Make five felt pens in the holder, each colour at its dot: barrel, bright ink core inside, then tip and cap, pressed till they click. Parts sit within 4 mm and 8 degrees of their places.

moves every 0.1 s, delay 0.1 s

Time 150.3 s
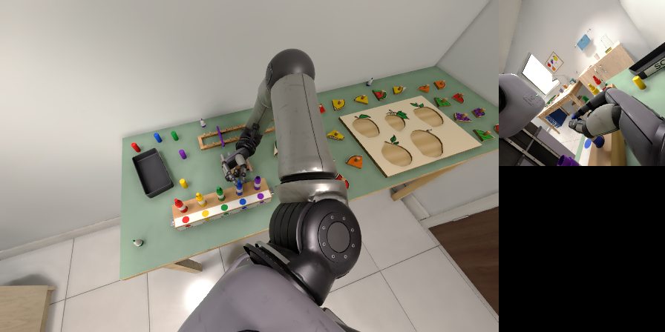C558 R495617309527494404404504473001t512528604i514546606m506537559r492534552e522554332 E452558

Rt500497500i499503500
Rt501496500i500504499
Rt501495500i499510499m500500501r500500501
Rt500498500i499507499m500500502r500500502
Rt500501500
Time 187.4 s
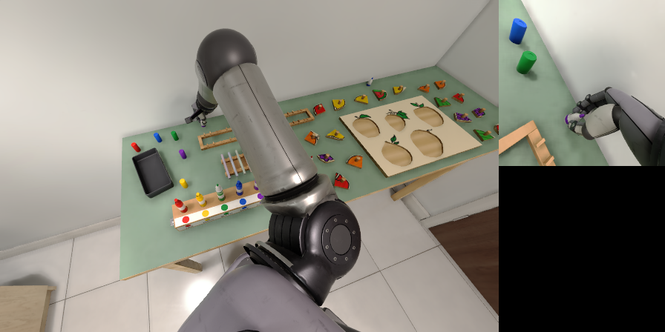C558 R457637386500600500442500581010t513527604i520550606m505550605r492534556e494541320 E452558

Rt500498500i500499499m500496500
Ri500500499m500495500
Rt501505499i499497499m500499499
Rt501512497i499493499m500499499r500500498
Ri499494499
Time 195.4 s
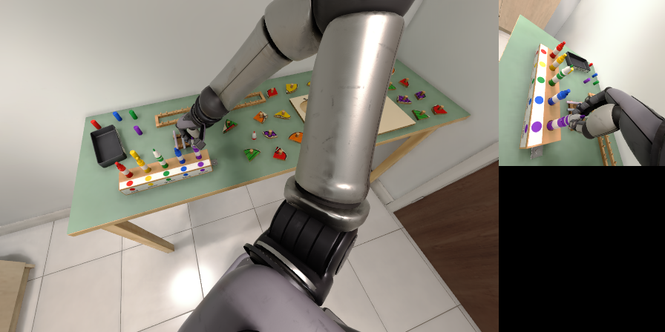C558 R460612341497600503409496542005t512529604i519547606m505547605r492537547e530516309 E452558

hold
hold
R499501500
hold
R500504500
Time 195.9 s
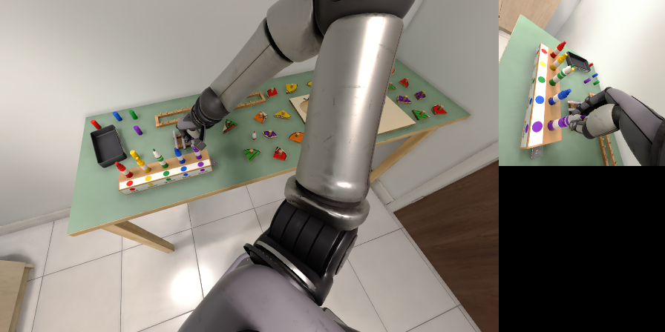C558 R460612341497600503409496541005t511528604i519546605m505547605r492537547e531517309 E452558

R500508500
R500511500
R500513500
R500514500
R501515500
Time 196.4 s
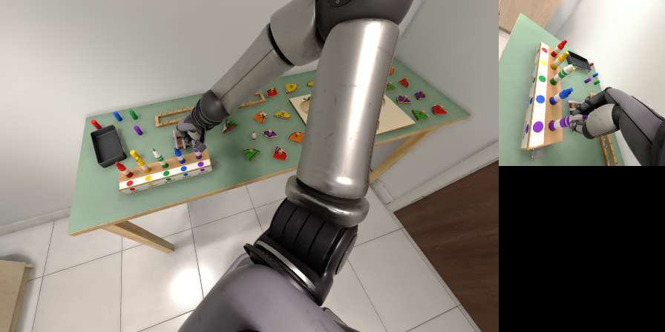C558 R460615341496600504409495541005t511528604i518545605m505547604r492537547e533521313 E452558

R501516500
R501518500t503515494i500493497m500495498
R501518500
R502518501
hold
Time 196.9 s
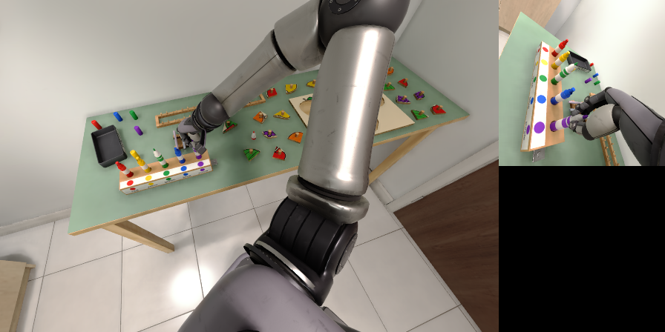C558 R459616342496600505409494541005t511527604i520543604m505547602r492537547e534523317 E452558

R502517501
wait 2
R502508501
R502500501t502512497i499496499m500496500
R501499501t501504499i500499499m500499500
R501499500t500499500i500500499m500500499
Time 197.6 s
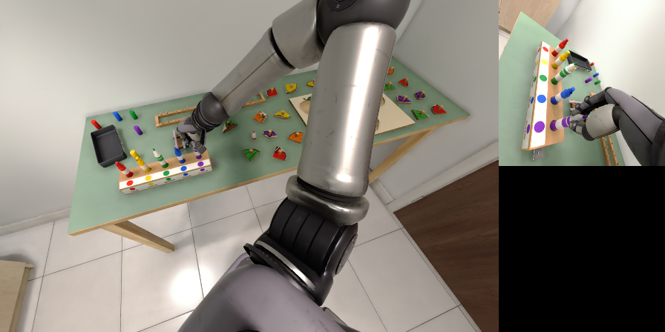C558 R460615341497600504409496541005t512527604i520544605m505547603r492537547e533520313 E452558

Rt500497500i500501499m500502499
Rt500496500i500503500m500503500
Rt500496500i500504500m500504500
Rt500495500i500512501m500507502r500499504
Rt501498500i500510501m500506502r500497505
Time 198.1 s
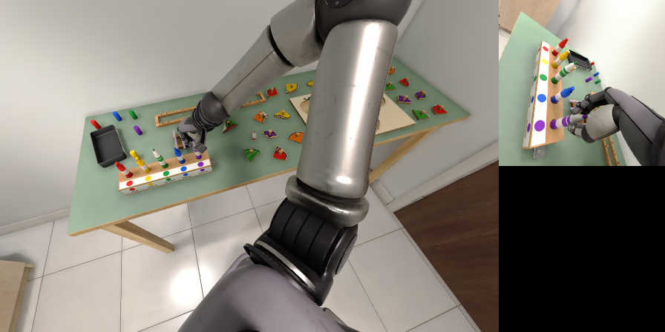C558 R460615341497600503409496542016t512522604i520550604m505552602r492536547e533520313 E452558

Rt501499501m500505503r500498506
Rr500499505
R500498500
R500492500m500501500r500500502
R500484500
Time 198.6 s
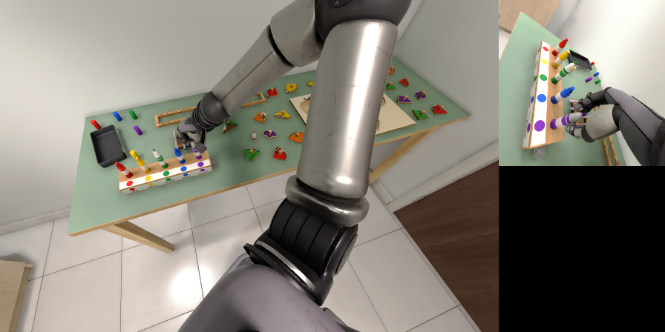C558 R460615341497600503409496542023t512521605i520557605m505557605r492534555e532519312 E452558

R499475499r500500501
R499469498e465466454
R499468499e463469451
R499472499e468477457
R499481499e480488472
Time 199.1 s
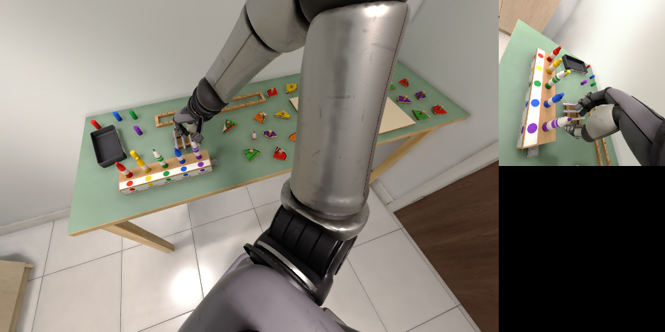C558 R460604341497600503409496542024t512521605i520557605m505558605r492534555e521508296 E452558

Re490494486
hold
hold
hold
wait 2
B500497500
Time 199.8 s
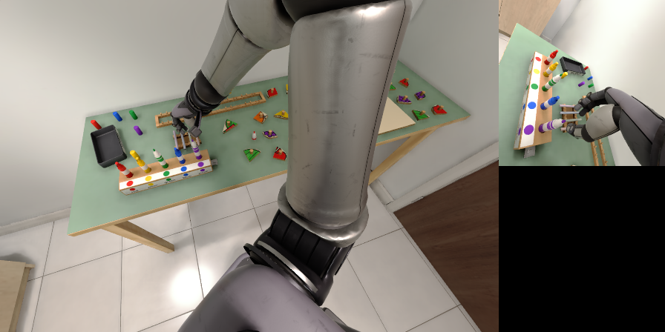C558 R460602341497600503409496542024t512521605i520557605m505558605r492534555e518507293 E452558

B501489500
B502477500
B502464500
R502500503499500500500 B502453500
R502500502 B503444500
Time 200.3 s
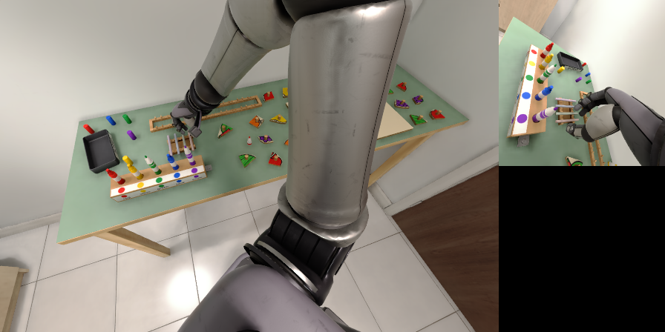C558 R461602341497600503409496542024t512521605i520557605m505558605r492534555e518507293 E452558

B504437501
B504433501
B504431500
B503432500
B503435500
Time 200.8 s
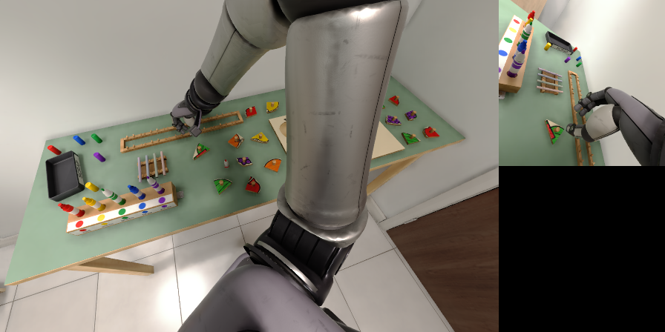C558 R460602341497600503409496542024t512521605i520557605m505558605r492534555e517506292 E452558

B503440501
B503448500
B502457500
B502469500
B501481501
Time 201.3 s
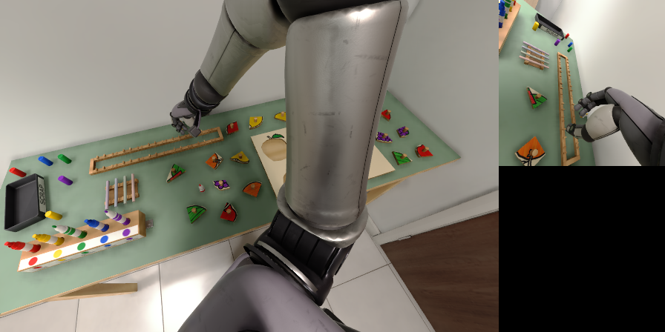C558 R460602341497600502409496542024t512521605i520557605m505558605r492534555e516506291 E452558

hold
hold
hold
hold
hold
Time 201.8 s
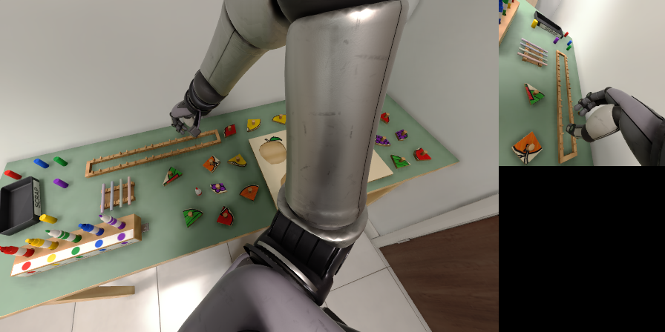C558 R460602341497600503409496542024t512521605i520557605m505558605r492534555e517506292 E452558

hold
hold
hold
R500489499t500498500i499503500m500503500
R498480502500501500500
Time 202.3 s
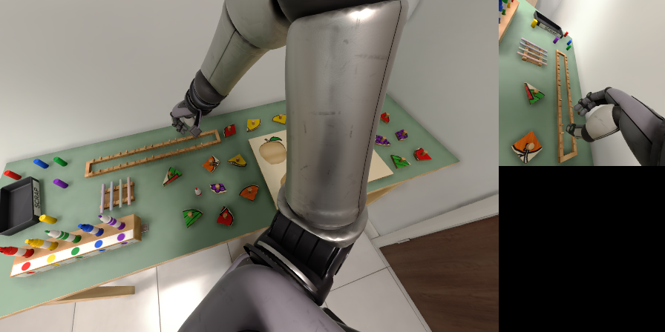C558 R460601341497600503409496542025t512521605i520558605m505558605r492534555e517506292 E452558

R490474514500506500500
R481476527499512499500i500501500
R471487541499517499500
R465498549499519499500
R463510552499520499500e441532514
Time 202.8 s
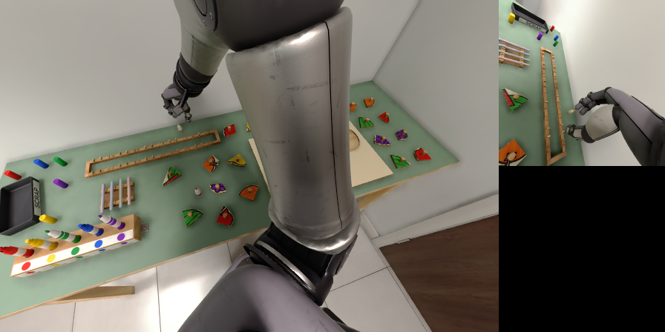C558 R453594353498600502417498556028t512519605i520560605m505561605r492534555e501508286 E452558

R464518552499519499500e443540519
R465527549500519500500e448546522
R467534546500517500500e454550524
R472543540500516500500
R477549535500514500500
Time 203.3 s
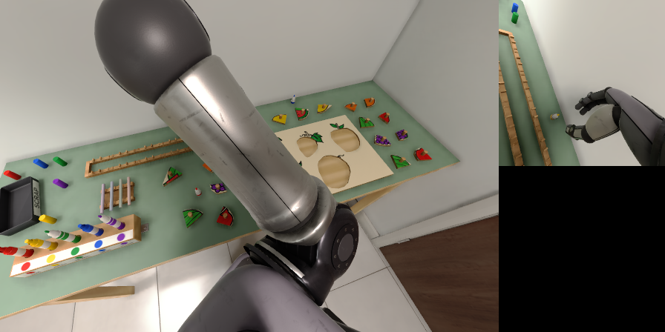C558 R440605372500600500433500575028t512519605i520560605m505561605r492534556e480527295 E452558

R483554525500512500500
R489553518501509500500
R494545509
R498533504
R500519501
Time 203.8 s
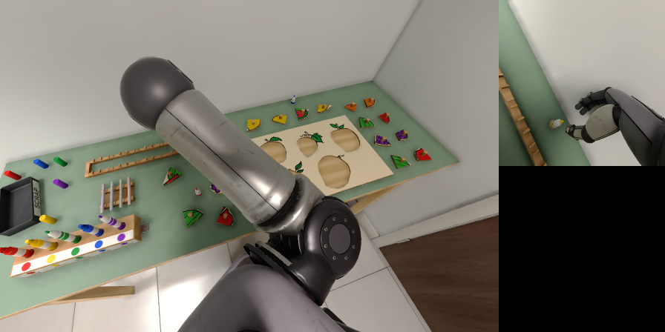C558 R435624380500600500442500582028t512519605i520560605m505561605r492534556e474542302 E452558

hold
hold
R500499499
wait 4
R500498498
hold
hold
hold
R500507499
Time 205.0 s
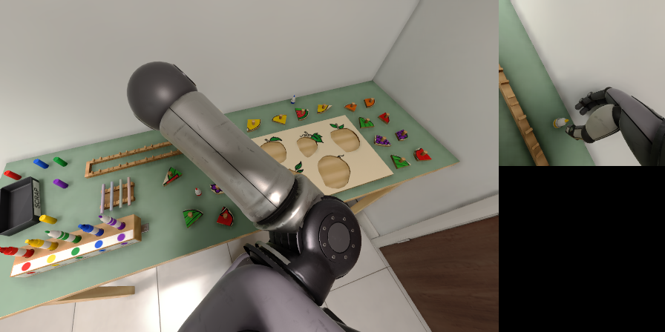C558 R435627380500600500442500582028t512519605i520560605m505561605r492534556e474543304 E452558

R500516499t500503500i500497500m500496500
R500523499t501505499i500499500m500498499
R500524499t500502500i500498500m500497500
R500520499t500504499m500498500
R500517498t501509498i500496499m500496499r500500498
